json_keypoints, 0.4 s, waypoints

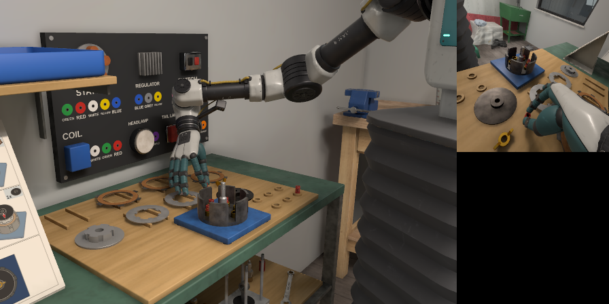R 337 -480 39, -27 23 -94, 60 80 2, 49, tips 19 34 125, 21 57 126, 4 139 114, -16 134 108, -35 118 91. Base. Camera 654 476 405, -36 -89 -27, -93 37 1
{"arm": {"points": [368.7, -507.8, 151.0, 316.0, -507.6, 37.9, 357.5, -452.8, 39.5], "thumb": [19.0, 34.4, 125.2], "index": [20.6, 57.5, 126.4], "middle": [3.7, 138.8, 114.2], "ring": [-16.0, 133.5, 108.2], "little": [-34.5, 118.3, 91.2]}, "base": [0.0, 0.0, 0.000]}

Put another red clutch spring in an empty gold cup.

{"arm": {"points": [368.2, -506.7, 173.1, 320.4, -501.6, 59.7, 353.6, -457.9, 61.1], "thumb": [19.0, 39.9, 123.4], "index": [20.1, 51.7, 124.5], "middle": [3.8, 138.0, 115.0], "ring": [-16.0, 133.6, 108.1], "little": [-34.4, 118.3, 91.2]}, "base": [-0.2, -0.1, 0.000]}
